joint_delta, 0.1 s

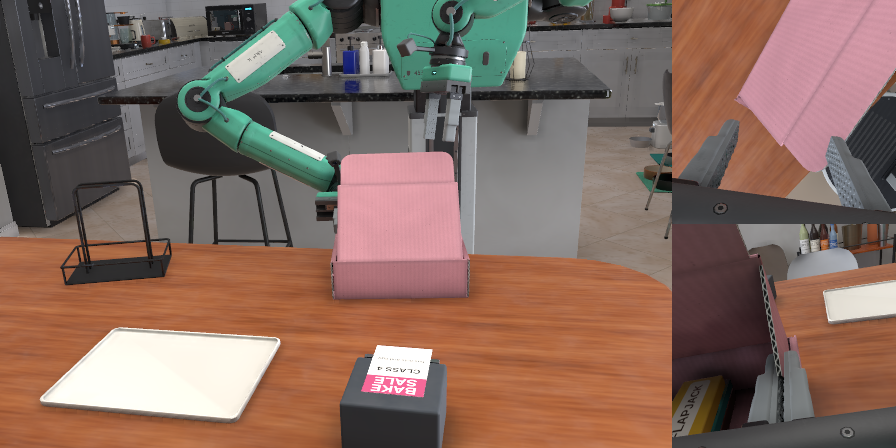R joints 34 55 -99 119 -58 -80 116, 472 -252 106, 99 -2 -12, -2 -100 -1, 2. L joints 112 9 -116 112 90 -56 31, 479 -64 284, 19 -13 -97, -93 -35 -14, 72. Torso joints 706. Base. Camera 1685 -176 542, -94 -7 -33, -5 100 -5

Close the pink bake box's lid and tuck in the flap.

R499499500499497497501501 L474442522415575459360500 B500500500
